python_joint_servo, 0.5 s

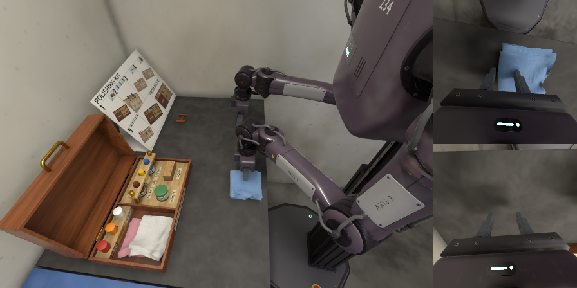R joints -15 -4 10 110 1 -89 -21, 383 -275 889, 9 1 -100, -16 99 -1, 50. L joints 1 2 -53 88 23 -90 39, 322 -34 839, -1 6 -100, -15 99 6, 40. Torso joints 886. Base. Camera 301 431 1508, 18 -65 -74, -98 -21 -5
right.servo_j([-0.270, -0.075, 0.179, 1.919, 0.013, -1.556, -0.364])
right.gripper.move(0.050)
left.servo_j([0.014, 0.032, -0.927, 1.536, 0.395, -1.570, 0.687])
left.gripper.move(0.040)
torso.move(0.886)
base.move(0.000, 0.000, 0.000)

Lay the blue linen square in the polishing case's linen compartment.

left.servo_j([0.013, 0.025, -0.922, 1.518, 0.396, -1.558, 0.690])
